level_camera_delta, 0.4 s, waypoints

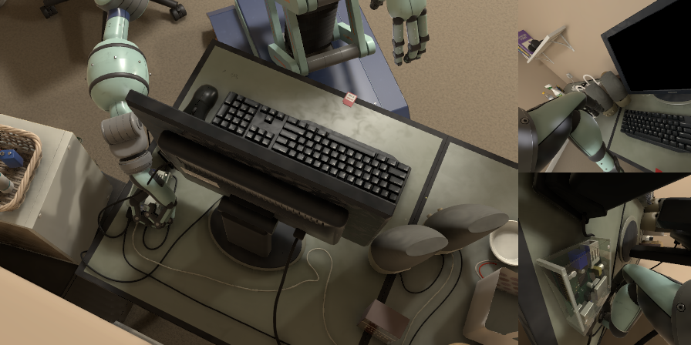R -249 1224 339, -34 60 -73, 94 22 -26, 0, tips 17 40 106, 19 51 107, 6 44 64, -10 42 57. L 209 910 604, 0 100 0, -33 0 94, 96, tips 15 12 123, 21 -106 124, 4 -106 125, -13 -107 122. Camera 1240, -2 94 35, 100 2 0

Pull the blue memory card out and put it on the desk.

R500496500500500500500t502504498i501495497m500500499r500501499 L500500500
